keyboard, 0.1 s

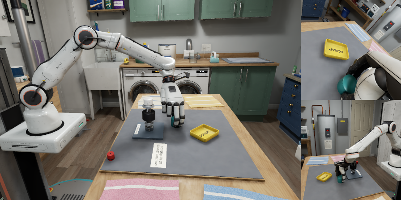R 117 431 836, -1 100 1, 12 1 -99, 48, tips 22 28 177, 34 99 178, 8 96 178, -14 62 79, -32 60 71. Camera 1331, -1 35 94, 100 3 0

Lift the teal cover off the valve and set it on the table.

> r1 z2 thumb 0 -2 0 index 0 2 0 middle 0 2 0
